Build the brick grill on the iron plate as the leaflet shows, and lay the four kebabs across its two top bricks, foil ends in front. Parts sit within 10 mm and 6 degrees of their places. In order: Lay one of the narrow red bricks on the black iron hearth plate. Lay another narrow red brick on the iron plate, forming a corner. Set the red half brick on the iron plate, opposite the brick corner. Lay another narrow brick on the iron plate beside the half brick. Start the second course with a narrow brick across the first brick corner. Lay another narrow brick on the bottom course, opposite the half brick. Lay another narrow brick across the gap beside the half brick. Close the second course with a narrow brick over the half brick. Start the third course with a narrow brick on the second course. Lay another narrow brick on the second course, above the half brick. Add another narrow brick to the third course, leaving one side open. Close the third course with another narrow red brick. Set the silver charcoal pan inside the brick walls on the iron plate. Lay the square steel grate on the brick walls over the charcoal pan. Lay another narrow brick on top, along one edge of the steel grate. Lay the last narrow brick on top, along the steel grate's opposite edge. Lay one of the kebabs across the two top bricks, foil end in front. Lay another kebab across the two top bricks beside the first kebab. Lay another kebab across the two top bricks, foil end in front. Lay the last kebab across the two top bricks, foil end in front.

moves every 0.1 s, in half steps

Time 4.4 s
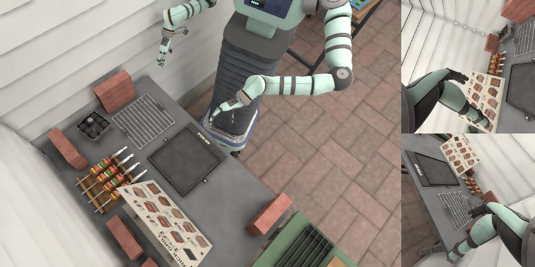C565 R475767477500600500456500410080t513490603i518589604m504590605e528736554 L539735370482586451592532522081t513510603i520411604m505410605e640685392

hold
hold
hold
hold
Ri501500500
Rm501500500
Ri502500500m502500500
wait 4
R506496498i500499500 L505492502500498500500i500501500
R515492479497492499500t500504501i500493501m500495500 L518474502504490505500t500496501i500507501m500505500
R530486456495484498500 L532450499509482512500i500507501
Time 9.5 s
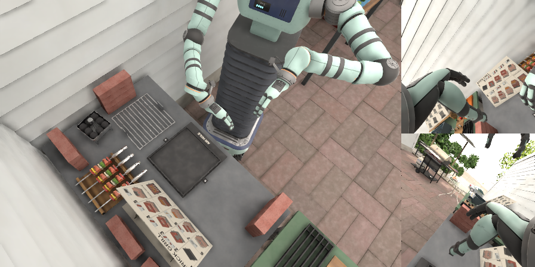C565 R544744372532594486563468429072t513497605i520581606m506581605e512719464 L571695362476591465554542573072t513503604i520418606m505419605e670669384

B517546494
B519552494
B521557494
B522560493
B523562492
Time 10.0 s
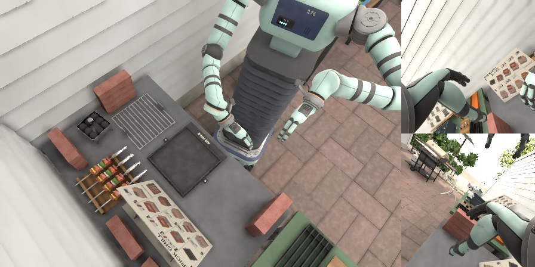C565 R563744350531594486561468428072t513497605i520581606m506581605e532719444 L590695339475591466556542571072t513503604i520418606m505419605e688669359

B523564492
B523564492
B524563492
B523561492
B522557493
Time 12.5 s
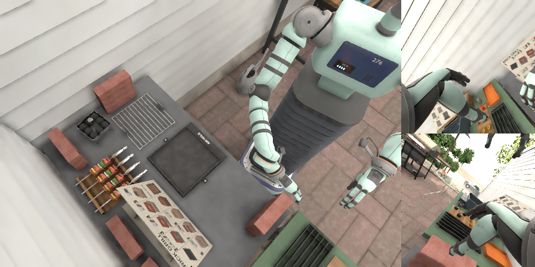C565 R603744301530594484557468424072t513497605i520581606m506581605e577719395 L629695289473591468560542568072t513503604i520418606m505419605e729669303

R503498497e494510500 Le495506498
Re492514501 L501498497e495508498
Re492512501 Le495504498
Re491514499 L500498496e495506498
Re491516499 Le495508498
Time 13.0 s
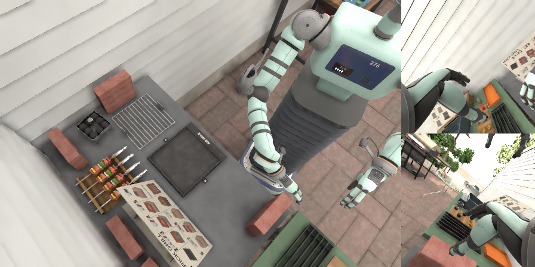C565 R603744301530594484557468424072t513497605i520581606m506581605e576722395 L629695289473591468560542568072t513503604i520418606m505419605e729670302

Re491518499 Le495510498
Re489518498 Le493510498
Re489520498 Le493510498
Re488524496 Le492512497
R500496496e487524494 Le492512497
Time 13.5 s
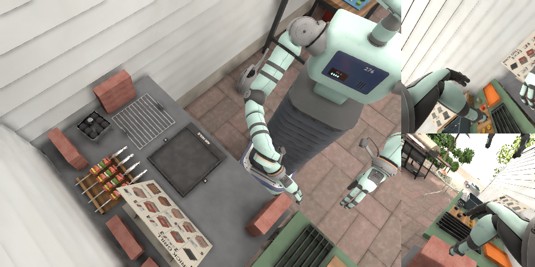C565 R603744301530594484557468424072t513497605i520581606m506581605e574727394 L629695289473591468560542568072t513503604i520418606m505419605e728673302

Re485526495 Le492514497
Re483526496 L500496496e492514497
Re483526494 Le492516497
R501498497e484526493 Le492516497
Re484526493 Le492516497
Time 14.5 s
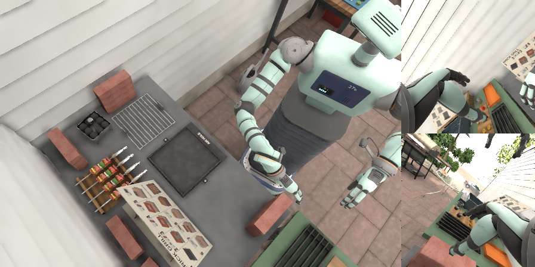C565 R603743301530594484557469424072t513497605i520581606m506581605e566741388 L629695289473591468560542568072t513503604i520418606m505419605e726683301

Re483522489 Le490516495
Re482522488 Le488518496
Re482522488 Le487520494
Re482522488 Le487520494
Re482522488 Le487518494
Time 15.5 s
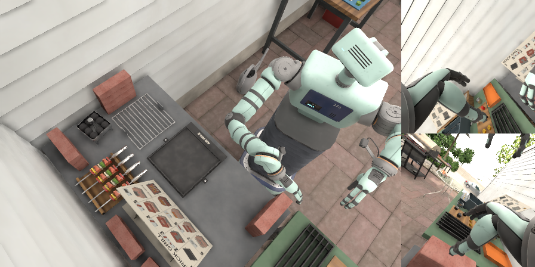C565 R603743301530594484557468424072t513497605i520581606m506581605e557753379 L629695289473591468560542568072t513503604i520418606m505419605e721695298

Re483520483 Le483522494
Re483520483 Le483520494
Re483518483 Le481520495
Re483518483 Le481522495
Re483518483 Le478522493
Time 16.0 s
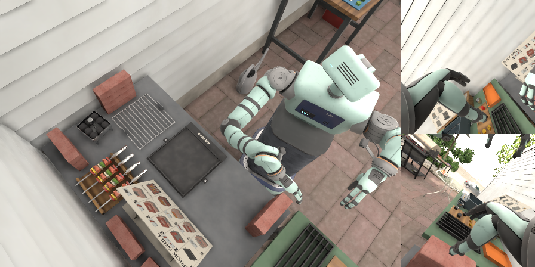C565 R603743301530594484557468424072t513497605i520581606m506581605e552757373 L629695288473591468560542568072t513503604i520418606m505419605e717701297

R502500499e483518483 Le478522493
Re485516482 Le479520495
Re486514486 L504502499e481518496
R502500499e489512489 Le483514496
Re490512491 Le484512498
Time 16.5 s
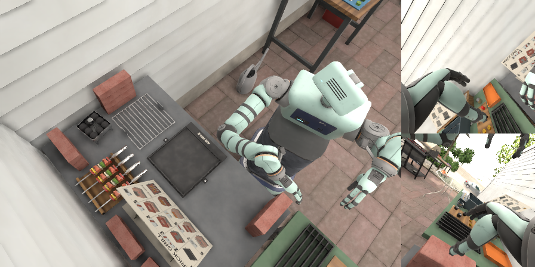C565 R603743301530594484557468424072t513497605i520581606m506581605e549761368 L629695288473591468560542568072t513503604i520418606m505419605e713707295

R504502499e490510491 Le484510498
Re491510493 L502502499e486510497
Re493508494 Le487508499
L502502499
Re495506498 Le491506499
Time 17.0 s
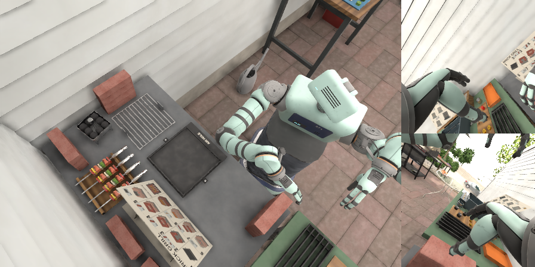C565 R603744301530594484557468424072t513497605i520581606m506581605e548762365 L629695288473591468560542568072t513503604i520418606m505419605e711709295

R503502501
R502504499
hold
hold
hold
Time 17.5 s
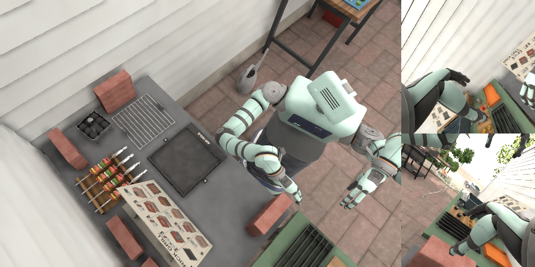C565 R603744301530594484557468424072t513497605i520581606m506581605e547762365 L629695288473591468560542568072t513503604i520418606m505419605e711710295

R498518490503498507500
R494540479508496514500
R491558467511494522500
R489570459513492527500
R488574458513492527500
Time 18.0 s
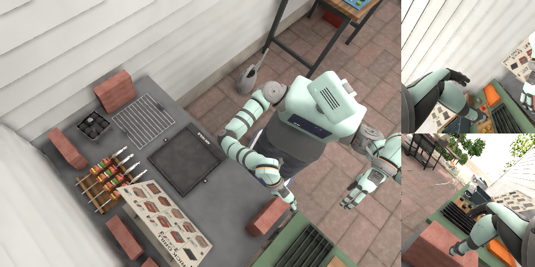C565 R600756294516598492565483426072t513497605i520581606m506581605e550762362 L629695288473591468560542568072t513503604i520418606m505419605e711710295

R491572461512492525500e526510477
R493556471509494522500
R495536481506496515500
R498516490503498507500
hold
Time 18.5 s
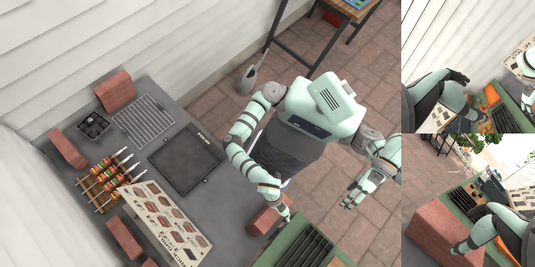C565 R597769287500600501570500428072t513497605i520581606m506581605e555763358 L629695288473591468560542568072t513503604i520418606m505419605e710710295

hold
hold
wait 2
R506500498
hold
hold
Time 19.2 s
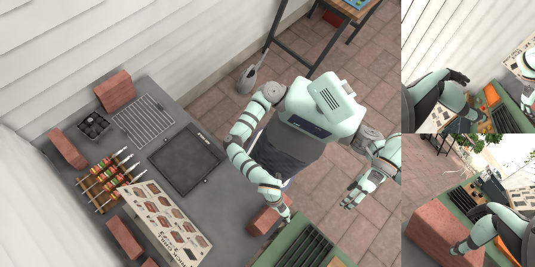C565 R598770287500600500570500428072t513497605i520581606m506581605e556763358 L629695288473591468560542568072t513503604i520418606m505419605e710710295

hold
R501524502
R498548501t500502500i500498500m500497500
R500550500t500508500i500492500m500492500
R503540501t500511500i500489500m500488500
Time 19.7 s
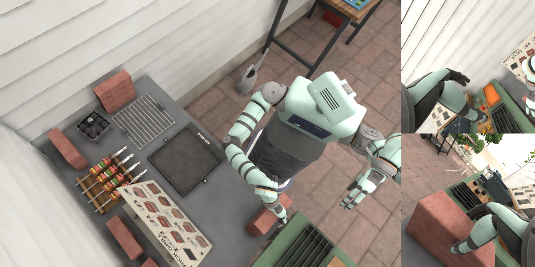C565 R597779287500600500570500428063t513501605i520577606m505577605e555769359 L629695288473591468560542568072t513503604i520418606m505419605e710710295

R503522501t500511500i500489500m500488500
Rt500511500i500490500m500490500
R502498499499502503500t500505500i500499500m500498500
Rt501520498i499492499m500491498
R503498501500500500500t502535493i499485498m499485496
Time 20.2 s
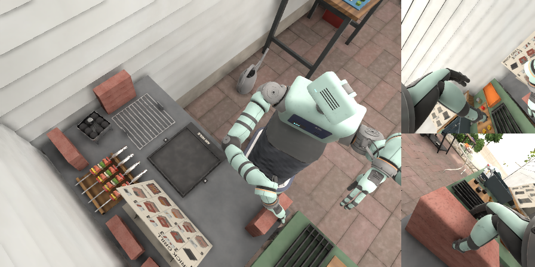C565 R597781287499600500569500428052t513506605i520571605m506571605e555771360 L629695288473591468560542568072t513503604i520418606m505419605e710710295

Rt503539491i499482498m499482495
Rt503539489i499480497m499480494
hold
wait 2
R500474500
R495454504500502500500
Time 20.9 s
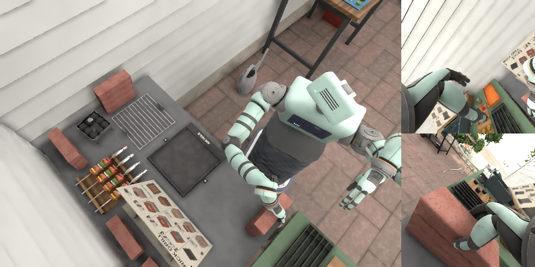C565 R597778287500600500569500428050t513507605i520571605m505571605e555770360 L629695288473591468560542568072t513503604i520418606m505419605e710710295

R480452514500510500500
R459462527500518500500e467492526
R437486537500526500500e453512546
R422508543500532500500e444520565
R415518546501534502500e445520573
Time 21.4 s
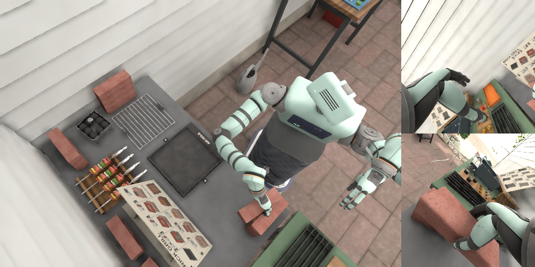C565 R580776296500600500551500414050t513507605i520571605m505571605e545770369 L628695288473591468560542568072t513503604i520418606m505419605e710710295

R415518546501532502500e450518575
R417520547500532500500
R417518547500534500500
R415516546501534502500
R415516546503534501500
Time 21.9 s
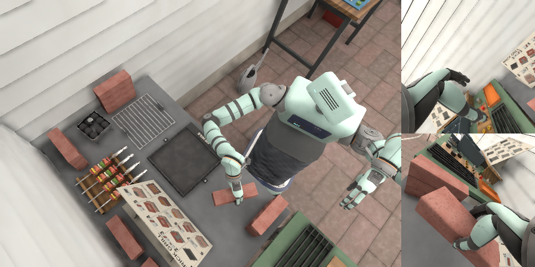C565 R556783308500600500521500402050t513507605i520571605m505571605e533774389 L629695288473591468560542568072t513503604i520418606m505419605e711710295

R416518548502534499500e479514573
R416518548501534502500e482516571
R417518547501534502500e484508570
R417516547501534502500
R415516546501534502500
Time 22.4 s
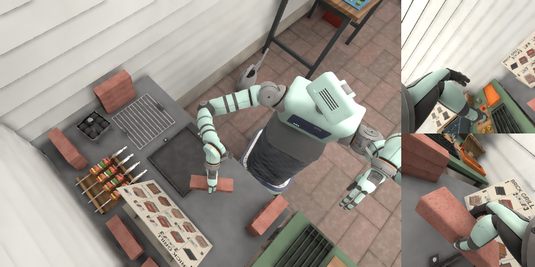C565 R531791321500600500489500401050t513507605i520571605m505571605e528777408 L628695288473591468560542568072t513503604i520418606m505419605e711710295

R417516545501534502500
R417516547501534502500
R416516548500534500500e502506549
R416516548500534500500
R417518547501534502500
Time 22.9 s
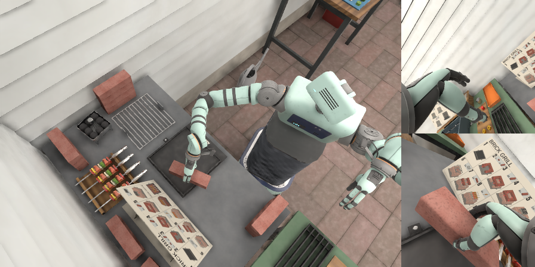C565 R506798334501600500457500410050t513507605i520571605m505571605e528778422 L628695288473591468560542568072t513503604i520418606m505419605e711710295

R417518545501534502500
R417516545501534502500
R417514547501532502500
R422512543501532502500
R440508534501526502500
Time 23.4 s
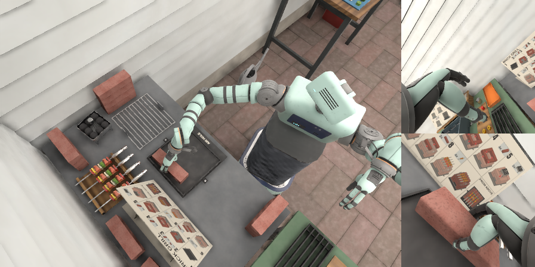C565 R483805346501600500432501427050t513507605i520571605m505571605e528777428 L628695288473591468560542568072t513503604i520418606m505419605e711710295

R462502523501518502500
R482496514
hold
hold
hold
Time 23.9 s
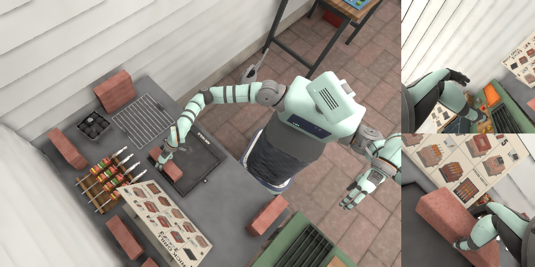C565 R479806348500600501428501431050t513507605i520571605m505571605e528777428 L628695288473591468560542568072t513503604i520418606m505419605e711710295

hold
hold
R504488500
R506486500
hold
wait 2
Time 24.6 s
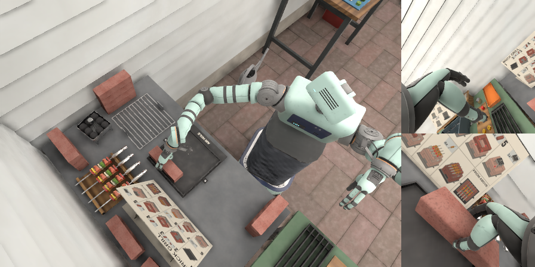C565 R479806348500600501428500431050t513507605i520571605m505571605e528777428 L628695288473591468560542568072t513503604i520418606m505419605e711710295

R507506502498500501500
R510522503
R506522504
R501514502
R501508502501500502500
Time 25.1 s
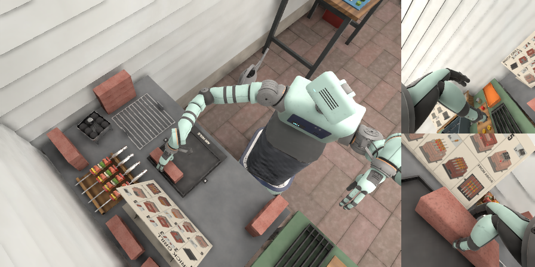C565 R480812348500600500428500431050t513507605i520571605m505571605e529780429 L628695288473591468560542568072t513503604i520418606m505419605e711710295

R500504500e505516496
R499498503e503512497
Re502504499
hold
R503494501
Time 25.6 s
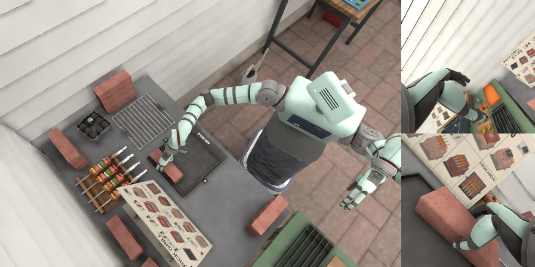C565 R479814348499600500428500431050t513507605i520571605m505571605e530783428 L629695288473591468560542568072t513503604i520418606m505419605e711710295

R503500501t502530494i498485498m500485497
R503498501t501510500i499495500m500495500
R503496503t500499500i500501500m500501500
Rt500498500
R503494501t500498500i500501500m500501500 L502502499500502500500
R503490501t500498500i500502500m500501500 L496522500500514496500
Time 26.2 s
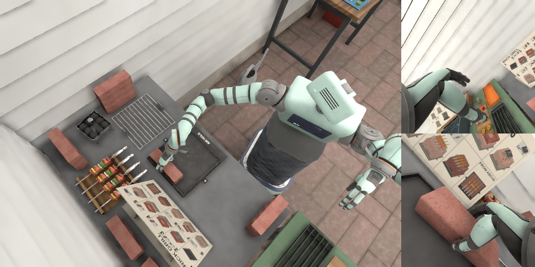C565 R479813348499600500428500431056t513505605i520573605m506573606e530783428 L628697288473591468562542567072t513503604i520418606m505419605e711711294

R503486501t500494499i500505500m500505500 L487546499500526494500
R503472501t500491499i500512499m499512499 L478570498500538489500
R502456499t500492500i500510500 L469586497501550485500
R504436499i500505500m500506500 L467592498502554484500
R502420499t500499500i500498500m500499500 L467594498502554484500e476580471
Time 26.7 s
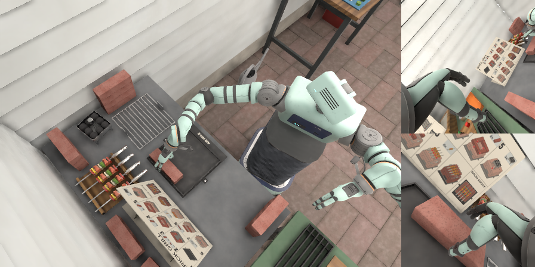C565 R479802348499600500428499431076t513495604i520584605m505584605e528778428 L620719288474595480588532535072t513503604i520418606m505419605e710727287

R503416501 L467594498501552485500e466582474
R503420501 L467594498501552485500
R503436501 L467594498501554485500
R503456501 L465594498501554485500
R502478499 L465594498501552485500
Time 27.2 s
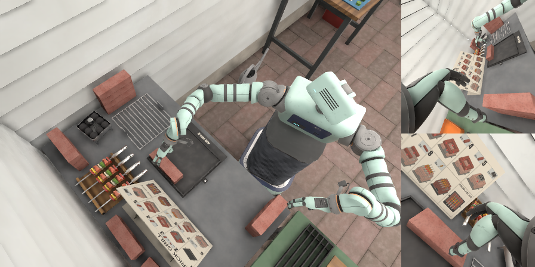C565 R479786348499600500428499431072t513496604i520581605m505582605e526769426 L610746288481598493598517487072t513503604i520418606m505419605e701748282

R502492499 L465594498501552485500
L466594500501554485500
L466592500501554485500e430546512
L466592500499552485500e426538518
L468588500499548485500e429528521
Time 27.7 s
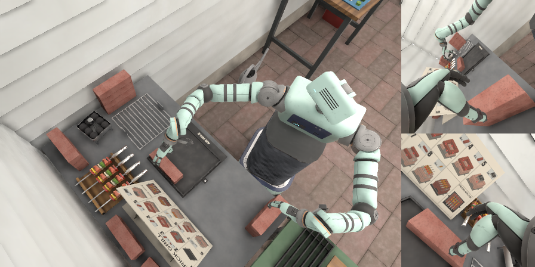C565 R479786348499600500428500431072t513497604i520581605m505582605e526768426 L600772287495600500580504440072t513503604i520418606m505419605e685762284

L477568500498538488500
L485546501499526492500
L494520500499514496500
hold
hold
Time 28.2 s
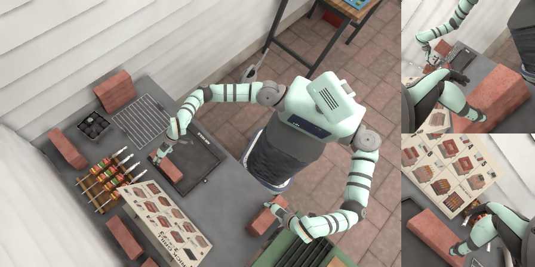C565 R479786348499600500428499431072t513497604i520581605m505582605e526768426 L597781287500600500569500427072t513503604i520418606m505419605e676765287

hold
L503498501
hold
L504498500
R503498501
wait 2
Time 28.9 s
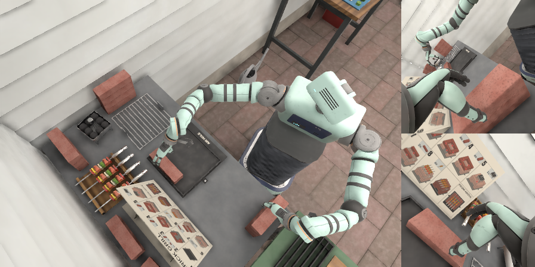C565 R479786348499600500428500431072t513497604i520581605m505582605e526769426 L597781287500600500569500428072t513503604i520418606m505419605e676765287

hold
L503522501
L503546501t500497500i500502500m500502500
R502496499 L502548499t500491500i500507500m500508500
L502538499t500488500i500511500m500512500
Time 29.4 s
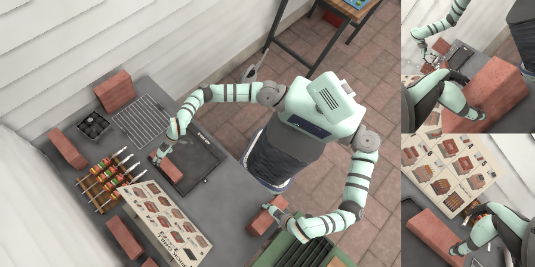C565 R479786348499600500428500431072t513497604i520581605m505582605e526769426 L597790287500600500569500428063t513498605i520422606m505423606e677770288

L503522501t500488500i500510500m500512500
Lt500489500i500510500m500510500
Lt500493500i500500499m500503499
Lt501478498i500506500m500509498
Lt502464492i499513499m500515496
Lt503461490i499517499m500518496
Lt503461489i499519498m499521495
Li498520497
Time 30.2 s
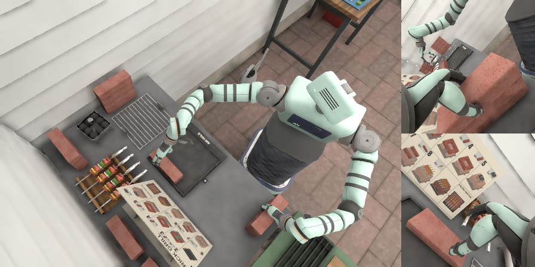C565 R479786348499600500428500431072t513497604i520581605m505582605e526769426 L597792287500600500569500428051t513491605i520428606m506428605e677772288

Lm499522494
hold
L503494501
L503470501
L502440499
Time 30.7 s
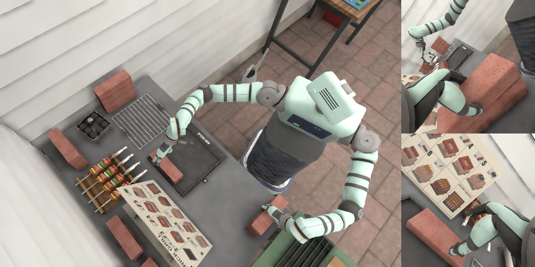C565 R479786348499600500428500431072t513497604i520581605m505582605e526769426 L597791287500600500569500427051t513492605i519428605m505429605e677771288

L503408501
L505388502
L505402502
L503434503
L503464501
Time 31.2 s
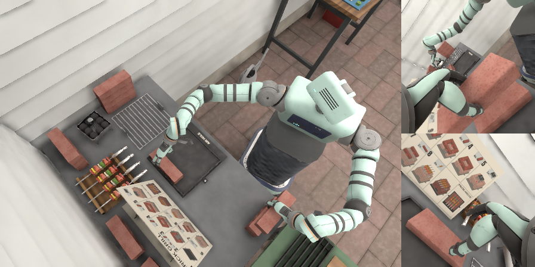C565 R479786348499600500428499431072t513497604i520581605m505582605e526768426 L597769287500600500569500427051t513492605i519428605m505429605e675756287

hold
hold
hold
hold
B501501495
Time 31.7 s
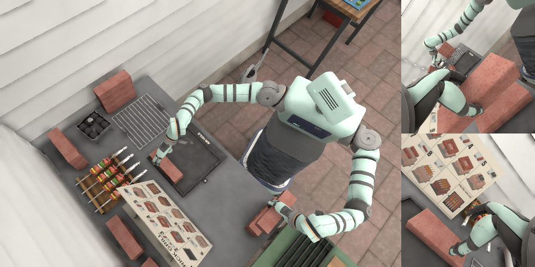C565 R479786348499600500428500431072t513497604i520581605m505582605e526768426 L597768287500600500569500427051t513492605i519428605m505429605e674755287

B503502487
B505503479
B508504470
B510506462
L502490506 B512507454
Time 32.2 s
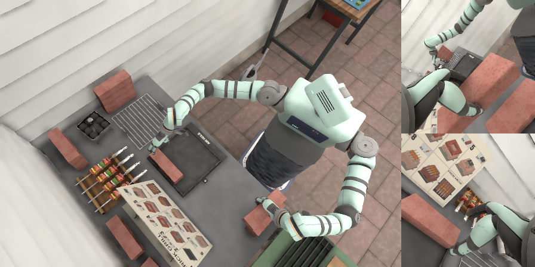C565 R473786364499600500421500439072t513497604i520581605m505582605e528768436 L583768290500600500560500420051t513492605i519428605m505429605e662755282

B514507446
B515508440
Lt501461488i500519497 B516509435
B518510430
B520510425
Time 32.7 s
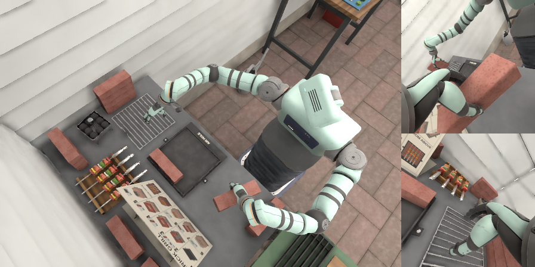C565 R466786403499600500408500461072t513497604i520581605m505582605e536768458 L554768305500600500539500408050t512492605i520429605m505429605e631755277

B520510422
B520511421
B521511420
B521510420
B520510421
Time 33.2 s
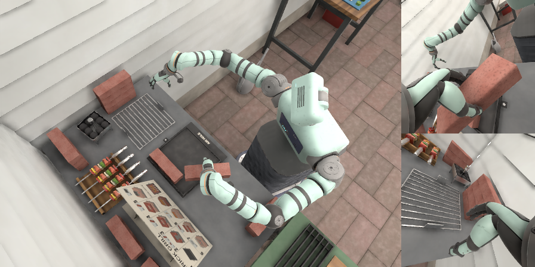C565 R470786452499600501400500490072t513497604i520581605m505582605e554768483 L525768331500600500509500400050t511492605i520429605m505428605e589755281

Lt504461489m500521495 B519511424
B519510427
B518509430
B516509435
B515508441
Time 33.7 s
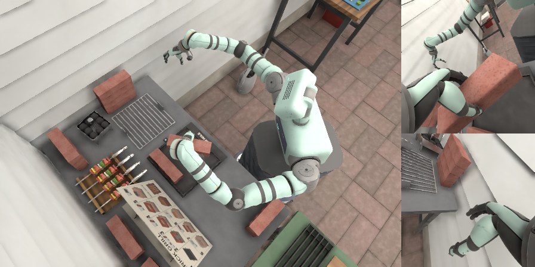C565 R486787492500600500402500517072t513497604i520581605m505582605e576768499 L506768361500600500482500402051t511492605i521429605m506428606e555755296

Lt505461488 B514507447
B511507455
B509506463
B507504471
B505503479
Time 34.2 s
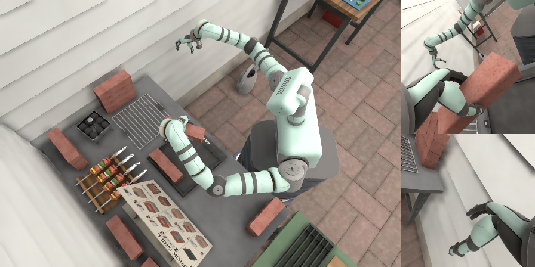C565 R499786511500600501405500532072t513497604i520581605m505582605e591768506 L500768378500600500468500405050t513491605i521428605m506428606e536755308

B503502488
hold
hold
Lt505462488i497519497m498522494
hold
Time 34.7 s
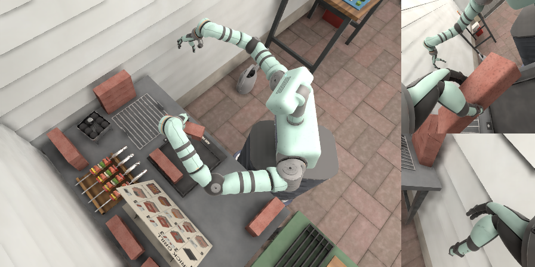C565 R501786512500600501406500533072t513497604i520581605m505582605e593768506 L500768380500600500466500406050t514491605i520428605m506428606e534755310

hold
L501498497500490500500
L499508498500480500500
L496518500501470502500t500462488m500521494
L494524500501462502500
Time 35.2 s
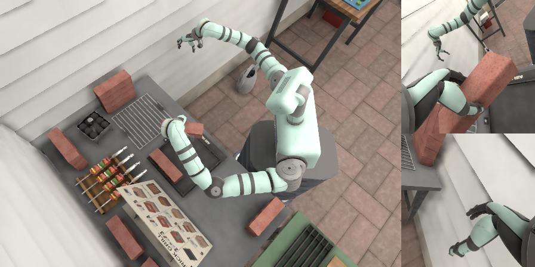C565 R501786512500600501406500533072t513497604i520581605m505582605e593768506 L498773380499600500484500401050t516491605i519428605m504429606e535758308

L492528501501458502500
L491528499501456502500
L494528500500458500500
L494530500500458500500
L492530501501456502500t500462489i500520498
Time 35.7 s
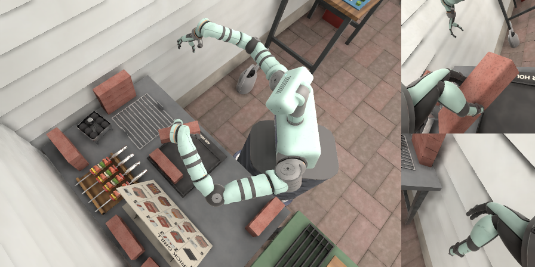C565 R501786512500600501406500533072t513497604i520581605m505582605e593768506 L495784381499600499525499403050t515491605i519428605m504429606e537765302

L492528501499456503500
L492528501499458503500
L491528499501458502500
L493526498501460502500
L494524500500462500500
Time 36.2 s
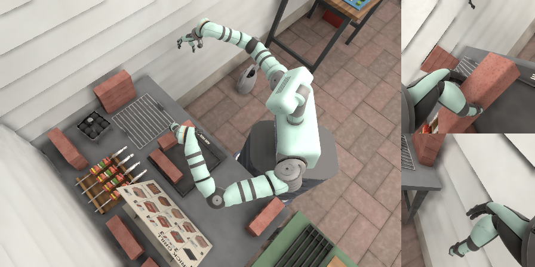C565 R501786512500600501406500533072t513497604i520581605m505582605e593768506 L492794381499600498561499421050t514492605i520428606m505429606e538769299

L496514501500472500500e501516513
L497504499501482502500t500462488m500521494e502514510
L501496497
hold
hold
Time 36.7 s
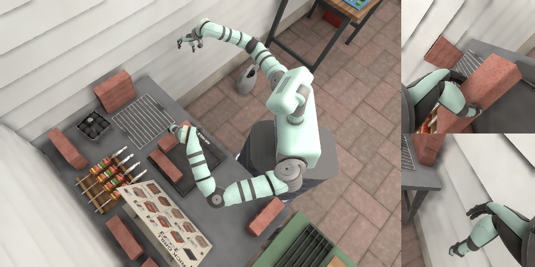C565 R501786512500600501406500533072t513497604i520581605m505582605e593768506 L491797381499600498570500429050t511492604i520429606m506429606e539771300

L504490499
hold
hold
L504488499t504461489i498518497
hold
